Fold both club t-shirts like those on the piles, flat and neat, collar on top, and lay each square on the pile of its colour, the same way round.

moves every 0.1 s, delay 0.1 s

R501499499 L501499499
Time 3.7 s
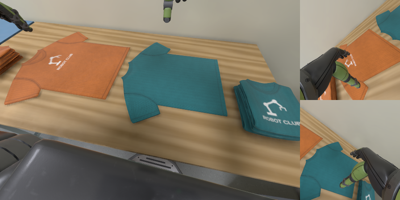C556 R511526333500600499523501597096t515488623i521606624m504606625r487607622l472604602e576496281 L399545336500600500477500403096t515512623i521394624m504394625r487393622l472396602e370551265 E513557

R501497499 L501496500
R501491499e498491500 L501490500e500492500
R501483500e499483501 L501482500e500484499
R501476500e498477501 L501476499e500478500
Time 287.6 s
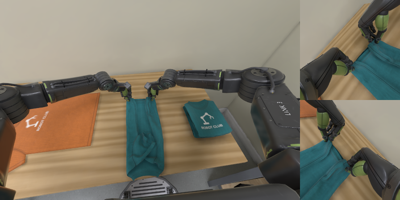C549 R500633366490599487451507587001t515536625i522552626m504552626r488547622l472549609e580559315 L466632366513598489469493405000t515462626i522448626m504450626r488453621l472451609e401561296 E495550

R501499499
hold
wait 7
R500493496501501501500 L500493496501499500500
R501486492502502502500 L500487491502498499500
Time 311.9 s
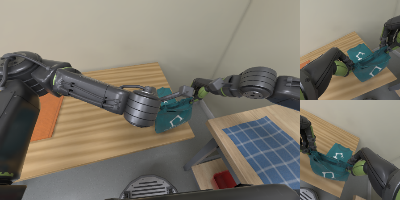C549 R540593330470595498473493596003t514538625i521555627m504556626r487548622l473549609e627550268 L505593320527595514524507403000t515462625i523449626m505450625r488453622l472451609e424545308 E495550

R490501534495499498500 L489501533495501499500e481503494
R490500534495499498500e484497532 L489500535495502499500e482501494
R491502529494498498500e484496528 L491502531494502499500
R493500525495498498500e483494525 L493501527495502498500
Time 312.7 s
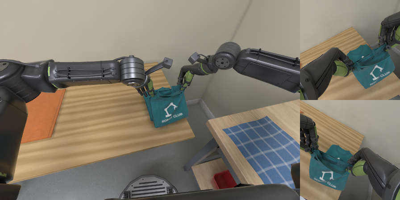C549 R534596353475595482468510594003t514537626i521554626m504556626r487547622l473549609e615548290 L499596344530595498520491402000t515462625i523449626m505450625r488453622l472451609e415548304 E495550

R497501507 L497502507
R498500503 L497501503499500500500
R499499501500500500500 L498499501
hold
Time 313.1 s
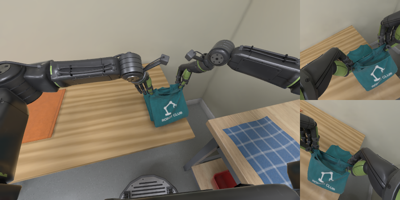C549 R533597356476595480467512594003t514537626i521554626m504556626r487547622l473549609e612549293 L498597347531595494518488402000t515462625i523449626m505450625r488453622l472451609e414549304 E495550

hold
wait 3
R498498498
hold
hold
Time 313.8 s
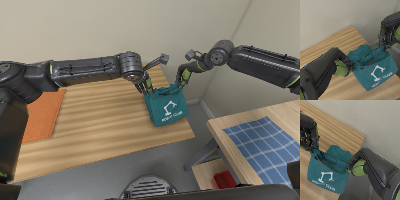C549 R533597357476595480467512594003t514537626i521554626m504556626r487547622l473549609e612549294 L498597348531595494519488403000t515462625i523449626m505450625r488453622l472451609e414549304 E495550

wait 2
R498499499 L497499499
R496499499499501499500 L495499500500501500500
R492499498499503499500 L492499501500503500500
R489499498500504500500 L489499503500504499500
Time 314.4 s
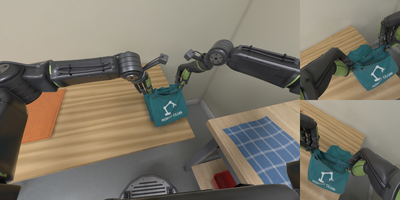C549 R532597357476595479468512594003t514537626i521554626m504556626r487547622l473549609e611549294 L498597348531595494518488402000t515462625i523449626m505450625r488453622l472451609e413549304 E495550

R487500499500505500500 L486500505500505499500
R487500500499506500500 L485501507499506500500
R490502503498504500500 L489502510498506500500
R495505507497502500500 L493504513497505499500
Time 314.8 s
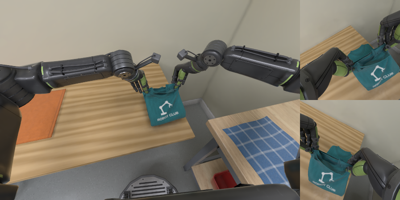C549 R528598357475595480475514596003t514537626i521554626m504556626r487547622l473549609e609548297 L493598350531595491511487401000t515462625i523449626m505451625r488453622l472451609e409550301 E495550

R498510512495500499500 L497508515496503499500
R499514516495499499500 L498513516495502499500
R499517519495498500500 L499516517495501498500e509507504
R498517519495498500500 L498518517495501498500
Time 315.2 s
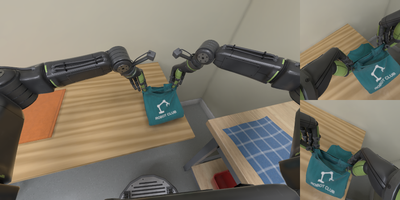C549 R526602362475593474476520595003t514537626i521554626m504556626r487547622l473549609e604550301 L491601357531593483505481402000t515462625i523449626m505451625r488453622l472451609e410553302 E495550

R498516518495498499500 L499517516496501499500
R499516516496498499500 L499517515496501499500
R499516515496498499500 L499517515496501499500
R499516515496498499500 L499517514496500499500
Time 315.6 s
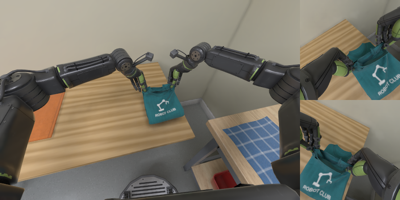C549 R526610370477591466473527592003t514537626i521554626m504556626r487547622l473549609e597554307 L491609364533591476503473404000t515462625i523449626m505451624r488453622l472451609e415557304 E495550

R499516515496498499500 L500517514496500499500
R500516514496498499500 L500517513496501500500
R500516512496498499500e476507511 L500517511496501500500
R500515509497498499500 L500516509496501500500
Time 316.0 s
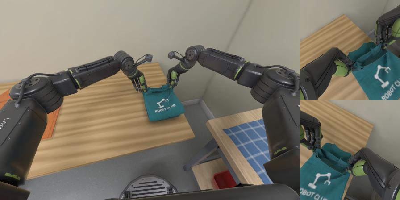C549 R526617376479589459470534589003t514537626i521554626m504556626r487547622l473549609e588558311 L491617370533589469501467406000t515462625i523449626m505451624r488453622l472451609e422562305 E495550

R500512507497499499500 L499513507496501499500
R500510505 L500509505
R500506503499500499500 L500506503499500500500
R499503501 L499504501
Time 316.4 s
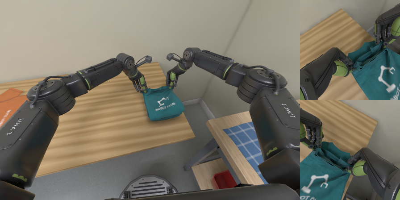C549 R526623380480587455469538587003t514537626i521554626m504556626r487547621l473549609e580561314 L491623374534587464500462408000t515462625i523449626m505451624r488453622l472451609e428565306 E495550

L499501500
R500500499500500500500 L499500499500500500500
hold
hold
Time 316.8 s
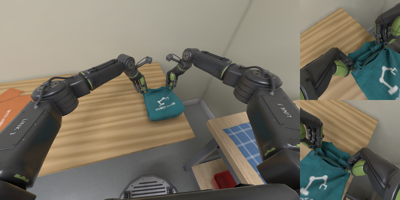C549 R526624381481587454469539587003t515537626i521554626m504556626r487547621l473549609e579561315 L491624375534587463500461408000t515462625i523449626m505451624r488453622l472451609e430566307 E495550

R499499499501500500500 L499499500
R499499500502501499500 L499499502502501501500
R499499500503503499500 L499499503503502501500
R499499501503503500500 L498499504503502501500
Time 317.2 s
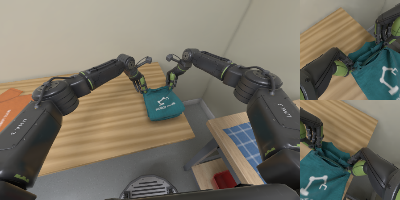C549 R526624381481587455470538587003t515537626i521554626m504556626r487547621l473549609e579561315 L491624375533587464499462408000t515462625i523449626m505451624r488453622l472451609e430566307 E495550

R499499501503503500500 L498499503502501501500
L498499502502501501500
R499499499501501499500
hold
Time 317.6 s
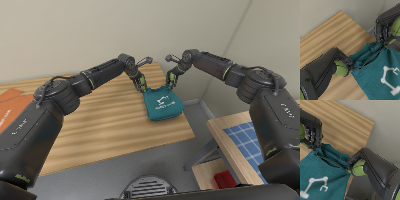C549 R525624382479589459473535590003t515537626i521554626m504556626r487547621l473549609e581561314 L490624377531589466498465406000t515462625i523449626m505451624r488453622l472451609e431565307 E495550

L499499499
hold
hold
R499499499502500501500t502519492i499491496m501496497r500505501l499505501 L499499499502499500500t501483493i497506497m500499499r499495501l499495501
R499499499503501501500t501502498i500504499m500506499r500511501l498515501 L499499499503499500500t500500498i498493500m499489501r500490500l498487501
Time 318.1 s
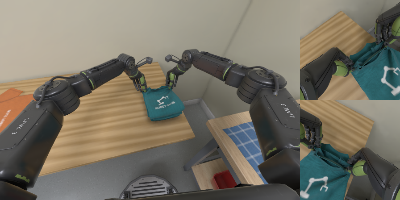C549 R525624382480589459474535590003t515537626i521554626m504556626r487547621l473549609e581561314 L490624377531589466498465406000t515462625i523449626m505451624r488453622l472451609e431565307 E495550

R499499500505501500500t500489499i500510499m500511499r500522502l500520500 L499499499505499501500t500512499i499485500m499486500r499481500l499481500
R499499500506501500500t500487499i500513499m500512499r500517501 L499499500506498501500t500515500i499484499m500487500r500486500l500485500
R499499501506500501500t500486499i500512499r500510499 L499498501506498501500t500515501i500487499m500489500r501492499l501492499e496496500
R499499501505500501500t500490499i500506500m500503500r500503498l501504499 L499498501506498501500t500506501i500495500m500494501r501494500l501495499
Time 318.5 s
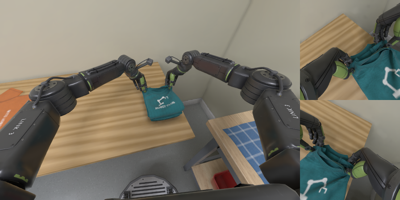C549 R525624382479591465475529592019t515530624i521563625m504566625r487566623l472567610e584561313 L490625378530591473500471404017t515469624i521437626m504438625r487437622l471434610e428565306 E495550

R499498502506501500500t500497500i500501500 L499498501506498501500i500499500
R498499502506501500500t500501500 L499500501506498501500t500499500
R498498503506500501500t500507500i500498500r500496500l500497500 L498499503506498501500
R498499504505501501500t501514498i500495499m500498499 L498499504505498501500
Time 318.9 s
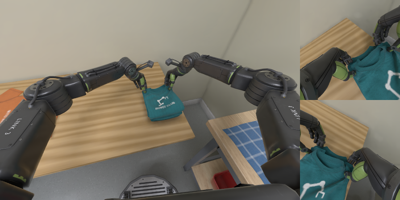C549 R525625384478594473475521595031t515523624i521569625m504569625r487569621l473571609e586561312 L490625379529594482503480402029t515476625i521431625m504432625r488431622l472429609e426564306 E495550

R498499506506501501500t502520495i500491497m500496498l500496500 L498499504505498500500
R497499507506500501500t500497501i500501500m500500501r500503500l500502500 L498499505506498500500
R497499509506500501500t499490502 L497499508506497500500
R496499512505500501500t498484503m500502501 L497499509505497500500
